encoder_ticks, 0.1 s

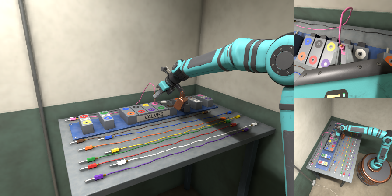R joints 10 11 96 35 39 128, 892 -64 107, 63 26 -73, 37 -93 0, 14. Base. Camera 11 512 452, 82 -48 -32, -50 -86 0
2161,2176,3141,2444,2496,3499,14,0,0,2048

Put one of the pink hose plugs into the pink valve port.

2162,2178,3149,2451,2489,3491,0,0,0,2048
